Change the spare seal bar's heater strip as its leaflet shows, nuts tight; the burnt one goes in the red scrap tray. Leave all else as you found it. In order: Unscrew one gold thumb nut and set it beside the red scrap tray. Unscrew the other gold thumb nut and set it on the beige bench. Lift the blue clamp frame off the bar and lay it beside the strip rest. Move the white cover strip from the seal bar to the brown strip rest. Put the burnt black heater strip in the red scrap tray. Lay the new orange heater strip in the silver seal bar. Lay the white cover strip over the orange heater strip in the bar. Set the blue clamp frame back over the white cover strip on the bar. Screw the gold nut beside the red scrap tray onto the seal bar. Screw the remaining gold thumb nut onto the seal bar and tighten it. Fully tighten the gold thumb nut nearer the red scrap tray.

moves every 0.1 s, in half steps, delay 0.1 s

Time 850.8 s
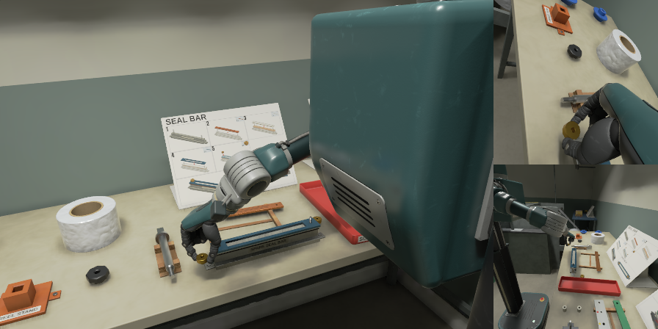C522 R471615403500600500405500532010t515529624i515564625m507545562r490542556l478542551e568545427

R499546497e496522488
R499524497
hold
hold
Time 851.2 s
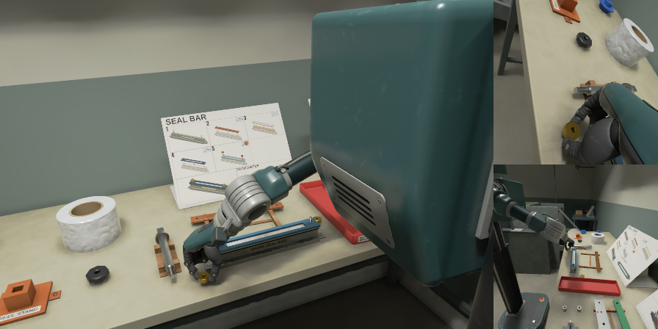C522 R471625403500600500405500532010t515529624i515564625m507545562r490542556l478542551e567551425

hold
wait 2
R501502498
R501506498
R501508498
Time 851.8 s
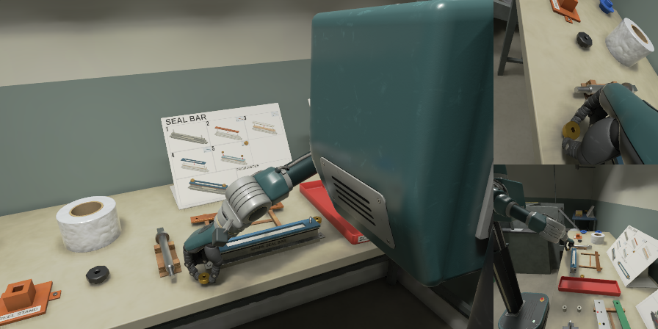C522 R471626403500600500405500532010t515529624i515564625m507545562r490542556l478542551e567551425

R499506497
R499506497
R499508497
R499508497
